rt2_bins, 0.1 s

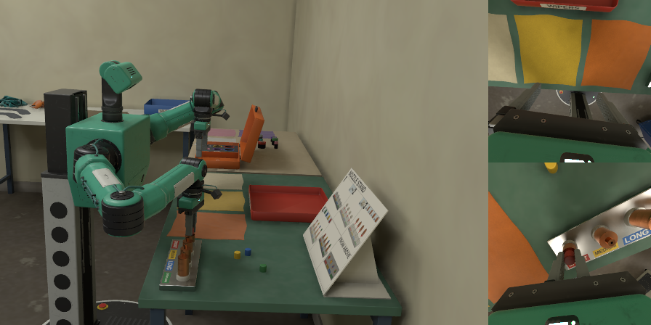R 395 -232 72, -1 0 -100, -18 -98 1, 20. L 351 181 239, 0 0 -100, 0 -100 0, 110. Base. Camera 684 -1715 713, -8 96 -26, 99 10 5

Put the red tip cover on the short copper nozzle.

0 128 128 127 128 128 128 167 128 128 128 128 128 128 0 128 128 128
